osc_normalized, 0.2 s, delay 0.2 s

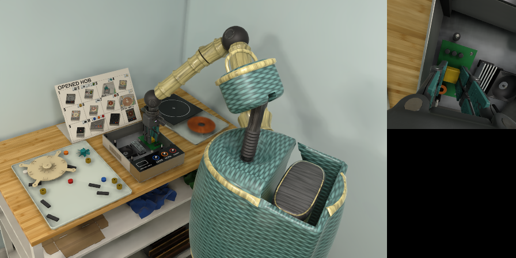R 679 -399 56, 0 0 -100, 34 94 0, 29. Base. Camera -215 926 1233, 37 -74 -57, -86 -50 10

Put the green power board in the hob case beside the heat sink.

[-0.001, 0.001, -0.015, 0.000, 0.000, 0.000, 0.58, 0.000, 0.000, 0.000]
